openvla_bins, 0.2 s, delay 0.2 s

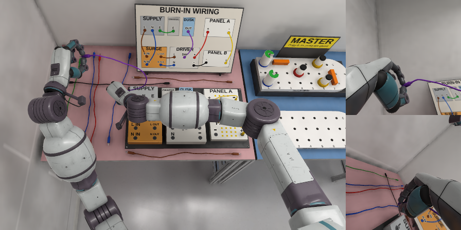R -239 -85 1182, -9 5 99, -65 -76 -2, 1, tips 22 46 153, 33 67 154, 9 69 155. L -321 -211 936, 27 -39 88, 23 91 34, 0, tips 27 -44 133, 31 -69 135, 9 -56 79. Base. Camera 1201, 7 -41 -91

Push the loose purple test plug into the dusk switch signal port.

174 123 126 122 135 120 0 128 128 128 128 128 128 128 128 128 165 129 149 138 124 122 0 128 128 128 128 128 128 128 128 128 128 128 128
